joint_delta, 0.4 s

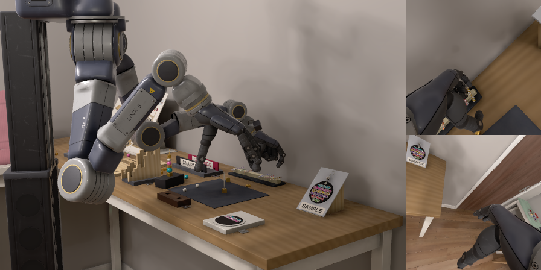R joints 95 24 -56 129 41 -103 -12, 348 -349 252, 0 0 -100, 100 0 0, 96, tips 15 -12 123, 21 106 124, 4 106 125, -13 107 122, -28 104 102. L joints 9 24 7 73 -4 -58 3, 591 328 74, 4 1 -100, -95 -31 -4, 39, tips 15 -10 115, 15 -84 116, 6 -44 74, -10 -40 66, -22 -40 59. Torso joints 732. Base. Camera 182 -1493 528, 10 98 -18, 99 -11 -2

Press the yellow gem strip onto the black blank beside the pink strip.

R501500500500500499500500 L514563522380414554606499t500500500i500500500m500500500r500500500l500500500 B500500500
